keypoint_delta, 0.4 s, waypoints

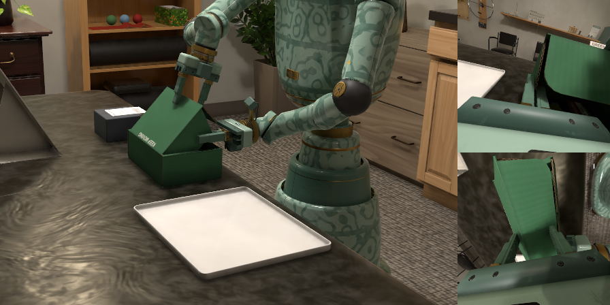R -96 444 1762, -28 95 -14, 84 31 44, 62. L -57 509 1658, -87 1 -49, -49 -1 87, 2. Base. Camera 1294, 1 31 95, 100 -3 0

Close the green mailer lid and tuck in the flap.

R494515496503502504496499501 L499499500493501513510501484 B500500500
